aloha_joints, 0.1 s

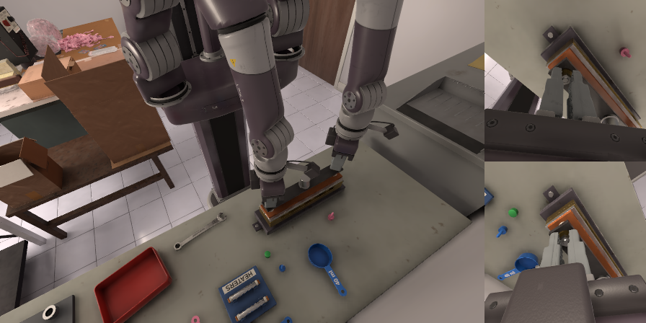R joints -19 31 33 100 0 16 135, 390 -75 938, 0 0 -100, -90 43 0, 12. L joints -7 32 29 106 -1 14 -133, 390 151 939, -2 1 -100, 63 -78 -1, 12. Torso joints 814. Base. Camera 632 -238 1436, -60 25 -76, 48 87 -9
[-0.119, 0.553, 0.513, 1.848, -0.018, 0.243, -2.330, 0.13, -0.333, 0.539, 0.570, 1.752, -0.005, 0.282, 2.350, 0.13, 0.814, 0.000, 0.000, 0.000]

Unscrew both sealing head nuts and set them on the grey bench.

[-0.118, 0.553, 0.514, 1.844, -0.003, 0.247, -2.136, 0.00, -0.332, 0.539, 0.570, 1.751, -0.006, 0.284, 2.131, 0.00, 0.814, 0.000, 0.000, 0.000]
